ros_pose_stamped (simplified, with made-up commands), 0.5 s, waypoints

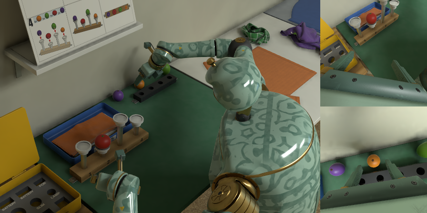R 557 -556 55, 44 -23 -87, -47 -88 0, 67. L 469 122 133, 34 -65 -68, -94 -22 -26, 110. Base. Camera 172 1055 1172, 15 -78 -60, -97 -24 7
right_pose: {position: {x: 0.5574, y: -0.5561, z: 0.0553}, orientation: {x: 0.938, y: -0.234, z: 0.248, w: 0.063}}
right_gripper: {position: 0.0672}
left_pose: {position: {x: 0.4691, y: 0.1215, z: 0.1326}, orientation: {x: 0.687, y: -0.607, z: 0.374, w: 0.141}}
left_gripper: {position: 0.1096}
base: {forward: 0.0000, left: 0.0000, turn_left: 0.000}

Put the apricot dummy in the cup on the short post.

right_pose: {position: {x: 0.5728, y: -0.5636, z: 0.0244}, orientation: {x: 0.938, y: -0.234, z: 0.248, w: 0.063}}
right_gripper: {position: 0.0642}
left_pose: {position: {x: 0.4692, y: 0.1217, z: 0.1325}, orientation: {x: 0.687, y: -0.607, z: 0.374, w: 0.141}}
left_gripper: {position: 0.1100}
base: {forward: 0.0000, left: -0.0001, turn_left: 0.000}
